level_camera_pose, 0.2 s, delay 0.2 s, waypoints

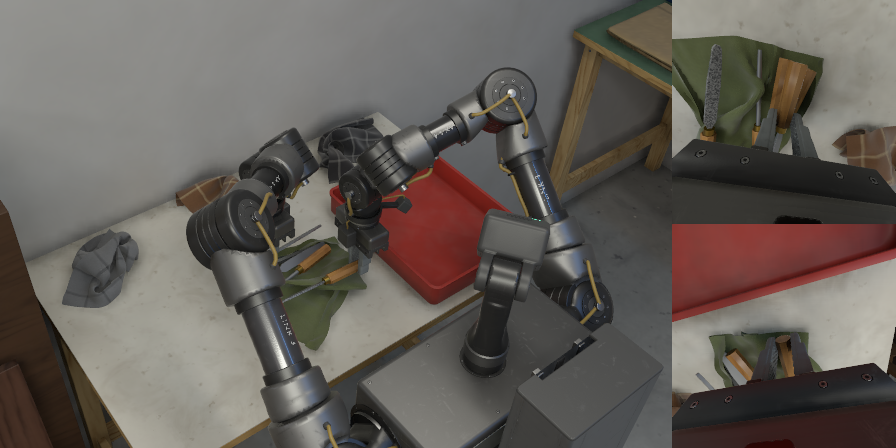R 84 1172 1117, -1 100 0, 57 1 -82, 19. L -95 1149 1115, -2 100 -1, -67 0 74, 21. Base. Camera 1212, 2 69 72, 100 -3 0
R521793529499600500557501418019 L476787529498600499433500574021 B500500500

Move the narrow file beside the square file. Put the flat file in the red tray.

R521798527499600500558500418010 L476793529498600499433500574012
